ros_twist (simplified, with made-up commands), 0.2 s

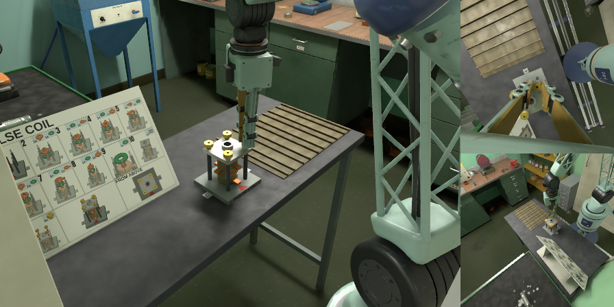R 491 -272 152, 0 0 -100, -74 67 0, 24. Base. Camera 57 509 693, 44 -71 -55, -85 -53 0

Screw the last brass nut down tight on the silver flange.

twist: {linear: {x: 0.000, y: 0.000, z: 0.000}, angular: {x: 0.00, y: 0.00, z: -1.53}}
gripper: {position: 0.014}
cmd_vel: {linear: {x: 0.000, y: 0.000}, angular: {z: 0.00}}
